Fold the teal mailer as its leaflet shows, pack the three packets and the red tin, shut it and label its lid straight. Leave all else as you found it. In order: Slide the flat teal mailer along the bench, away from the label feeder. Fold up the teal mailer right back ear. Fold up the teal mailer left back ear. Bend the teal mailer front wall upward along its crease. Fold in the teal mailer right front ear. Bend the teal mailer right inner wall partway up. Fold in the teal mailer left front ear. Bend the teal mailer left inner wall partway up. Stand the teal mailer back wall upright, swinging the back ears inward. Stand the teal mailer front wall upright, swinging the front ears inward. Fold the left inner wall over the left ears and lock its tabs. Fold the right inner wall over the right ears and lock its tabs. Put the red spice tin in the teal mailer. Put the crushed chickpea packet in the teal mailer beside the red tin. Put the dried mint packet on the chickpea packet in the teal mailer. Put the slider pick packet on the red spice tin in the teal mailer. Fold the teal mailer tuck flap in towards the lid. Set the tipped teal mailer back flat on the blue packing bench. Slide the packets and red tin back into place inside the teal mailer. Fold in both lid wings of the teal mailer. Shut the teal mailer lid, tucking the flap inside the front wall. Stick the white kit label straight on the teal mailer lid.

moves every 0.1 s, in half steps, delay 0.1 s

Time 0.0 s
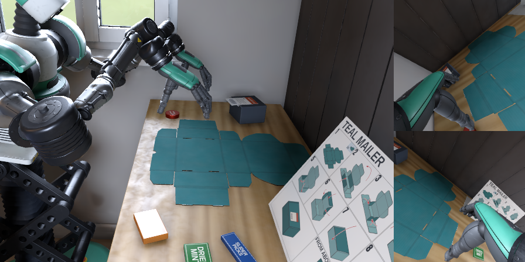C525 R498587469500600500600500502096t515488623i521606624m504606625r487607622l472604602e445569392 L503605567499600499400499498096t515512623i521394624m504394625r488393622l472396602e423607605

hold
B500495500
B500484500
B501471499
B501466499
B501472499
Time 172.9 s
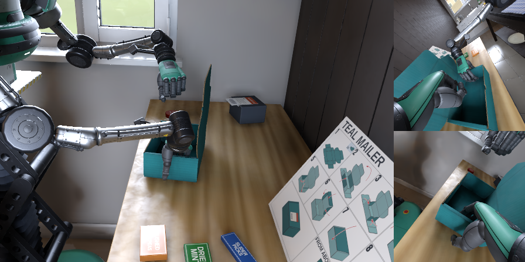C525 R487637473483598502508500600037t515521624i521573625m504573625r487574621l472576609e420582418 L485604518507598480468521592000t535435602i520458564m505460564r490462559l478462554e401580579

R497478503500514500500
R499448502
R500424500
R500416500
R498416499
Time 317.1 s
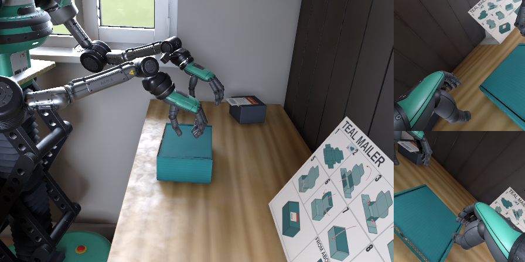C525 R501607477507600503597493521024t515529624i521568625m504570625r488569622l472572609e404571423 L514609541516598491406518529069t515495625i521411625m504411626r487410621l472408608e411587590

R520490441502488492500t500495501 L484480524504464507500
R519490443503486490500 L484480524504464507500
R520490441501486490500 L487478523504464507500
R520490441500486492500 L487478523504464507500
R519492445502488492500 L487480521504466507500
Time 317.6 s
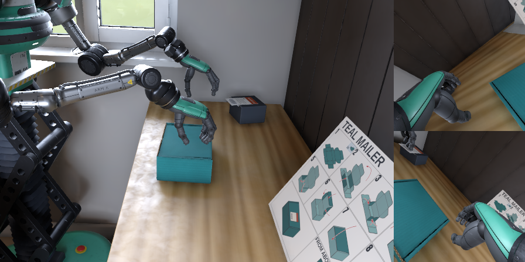C525 R506604463513599505594486532030t515524624i521570625m504569625r488569622l472572609e401567415 L511604547512599498401512500069t515495625i521411625m504411626r487410621l472408608e410589585

R513494464 L491488514503478505500
R504498487501498498500
hold
L499500502502500501500
hold
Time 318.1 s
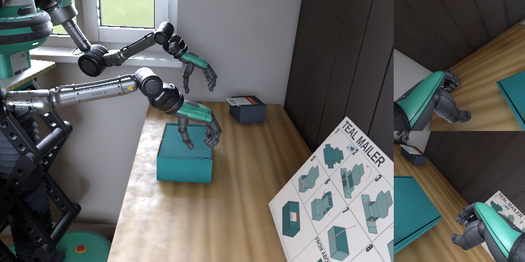C525 R509603456516598507591482537030t515524624i521570625m504569625r488569622l472572609e400565413 L509601550509600501402509484069t515495625i521411625m504411626r487410621l472408608e411589583

hold
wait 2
Lt500501500i500499500
L500498500t500505500i500495501m500497500r500507499l501502501
Lt500510500i501492501m501492500r501531490l503519502
Lt500513499i502487499m502486500r502547466l506545490
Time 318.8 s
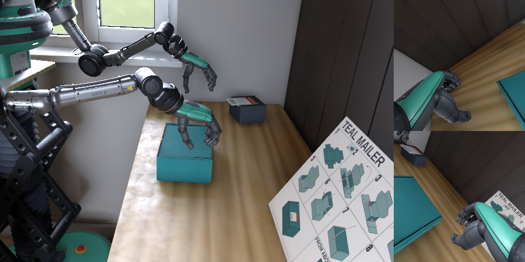C525 R509603456516598507591482537030t515524624i521570625m504569625r488569622l472572609e400565413 L509601550509600502402509484072t515496625i521409626m504410626r487411621l472409609e412589583

Lt500511499i502491499m502486500r502540450l507551464
Lt500508499r502519456l504531451
Li501496499r501503477l501508462
Ll499498483
Lr500500498l500499496
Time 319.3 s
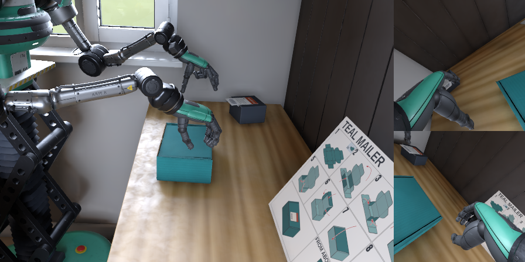C525 R509603456516598507591482537030t515524624i521570625m504569625r488569622l472572609e400565413 L509601550509600502402509484096t515511623i523397625m506394626r490460570l479463569e412589583

L503504509502500494500t500495502i500507501m500505500l500500498
L509508524503498484500t500489501i500512501m500511499
L514510538505496476500t500488501i500512500m500511499
L516512543506496475500t500488501i500511500m500511500
L517512541506496473500t500492500i500511500m500512500
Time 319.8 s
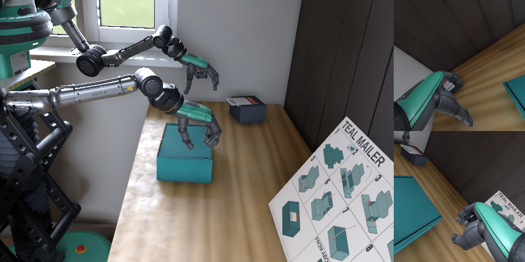C525 R509603456516598507591482537030t515524624i521570625m504569625r488569622l472572609e400565413 L511603555518598504403518483085t515504624i524406626m506403625r490460566l478461560e408590586

L517512541506496473500i500513500m500512500
L515512540506496473500t500499498i500511500m500512500
L517514541506496473500t500494499i500511500m500512500
L517514541506496473500t500489500i500505500m500510500
L517514541504496474500t500488500i500505500m500505500
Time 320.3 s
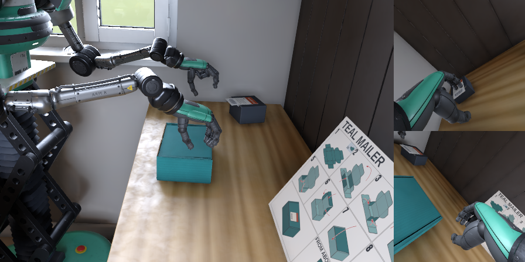C525 R509603456516598507591482537030t515524624i521570625m504569625r488569622l472572609e400565413 L516606566541591510411542481058t515494624i524423625m506421625r490460566l478461560e400592591

L517514541504494474500t500488500m500503500
L517514541506494473500t500498500i500504500m500502500e479504500
L521520540506496473500t500501500i500501500
L526526544506496473500t500497500
L532540539505496476500t500493499i500502499m500502499r500500499
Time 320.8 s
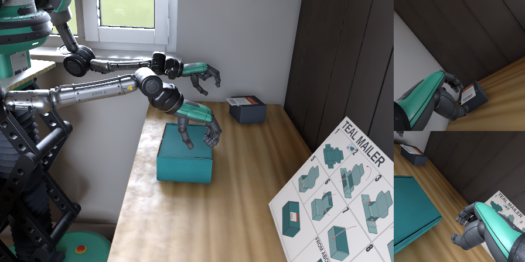C525 R509603456516598507591482537030t515524624i521570625m504569625r488569622l472572609e400565413 L522609577560578516424562481040t515483624i524429625m506428625r490460566l478461560e394593592

L538550533505496485500t500498500i500499500m500499500r500500501
L541556523503498490500t500499500m500499500r500500501
L541560517r500500501
L531550509
L515524505
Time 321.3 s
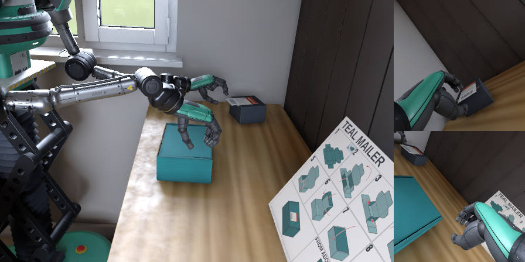C525 R509603456516598507591482537030t515524624i521570625m504569625r488569622l472572609e400565413 L532622584569570520433572481037t515479624i524428625m506428625r490460567l478461559e399594583

L504504501
hold
hold
hold
L515500505
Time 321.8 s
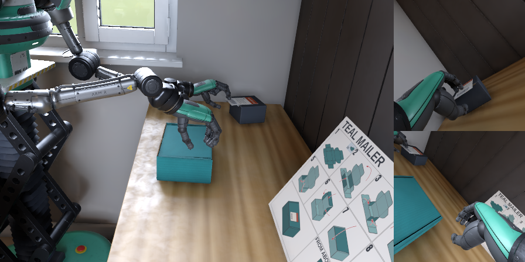C525 R509603456516598507591482537030t515524624i521570625m504569625r488569622l472572609e400565413 L534626585569569520433572481037t515479624i524428625m506427625r490460567l478461559e402593582

L533500510
L540498512
L536500511
L523500507
hold
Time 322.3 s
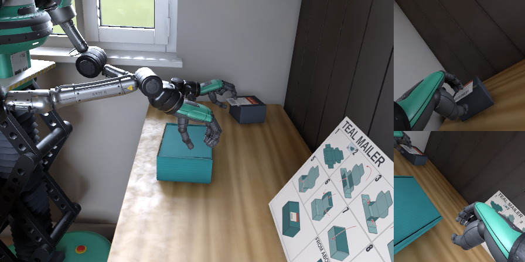C525 R509603456516598507591482537030t515524624i521570625m504569625r488569622l472572609e400565413 L541626587569569520433572481037t515479624i524428625m506427625r490460567l478461559e410590582

hold
hold
hold
Lt500497500i500503500m500502500
Lt500495500i500505500m500504500
Lt500495500i500505500
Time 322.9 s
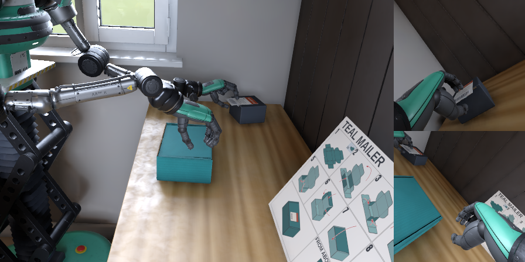C525 R509603456516598507591482537030t515524624i521570625m504569625r488569622l472572609e400565413 L542626587569569520433572481036t515479624i524428625m506428625r490460567l478461559e411589582

Lt500496500i500505500m500504500
Lt500496500i500505500m500504500
Lt500496500i500505500m500504500
Lt500496500i500506500m500504500
Lt500496500i500506500m500504500
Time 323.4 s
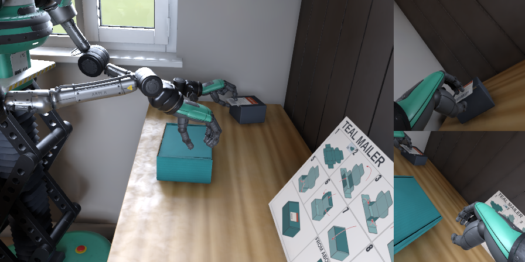C525 R509603456516598507591482537030t515524624i521570625m504569625r488569622l472572609e400565413 L542626587569569520433572481022t515472624i524436626m506434625r490460567l478461559e411589582

Lt500496500i500506500m500504500
Lt500496500i500506500m500504500
Lt500496500i500506500m500504500
Lt500496500i500506499m500504500
Lt500495500i500501499m500504500
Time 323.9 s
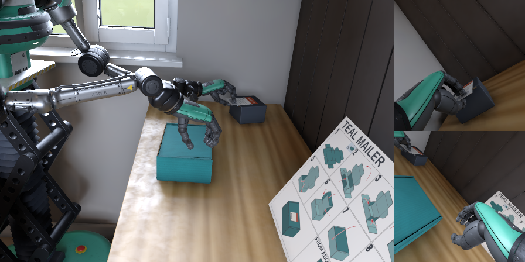C525 R509603456516598507591482537030t515524624i521570625m504569625r488569622l472572609e400565413 L542626587569569520433572481010t515467625i524444626m506440625r490460567l478461559e411589582

Lt500499499m500504500
Lm500504500
L502500501t500497499i499502499m500499500
Lt500492498i499504499m500501499r500500499
Lt500490498i499504499m500502499r500500497l501499498
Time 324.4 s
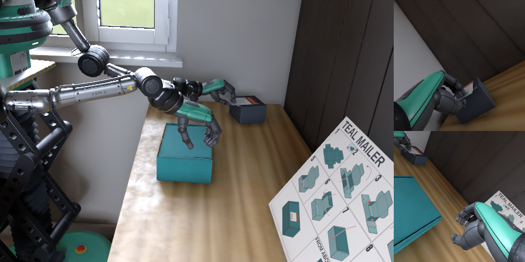C525 R509603456516598507591482537030t515524624i521570625m504569625r488569622l472572609e400565413 L542625587569569520433572481007t515467624i524445625m506445625r490460567l478461559e411589582

Li499505499
Lm500504498r500500497l501500497
Li498506498m500505498r500500497l500500498
Lt501493498i498507497r500500497l500500498
Lt501492497r500500497l500500498
